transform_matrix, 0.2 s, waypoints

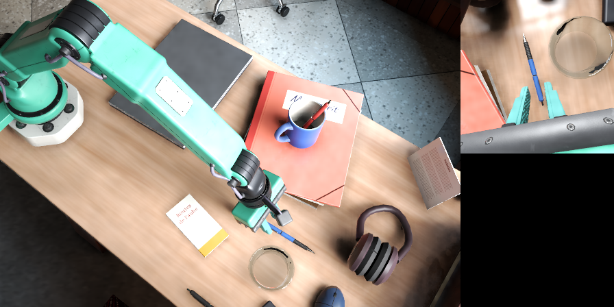R 590 92 749, 35 5 -93, 1 -100 -5, 25. Camera 696 -205 1724, -25 35 -90, 80 60 1
matrix: 0.936 0.013 0.351 0.590 -0.006 -0.998 0.055 0.092 0.351 -0.053 -0.935 0.749; gripper: 0.025

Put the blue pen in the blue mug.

matrix: 0.936 0.013 0.351 0.592 -0.007 -0.998 0.056 0.092 0.352 -0.054 -0.935 0.730
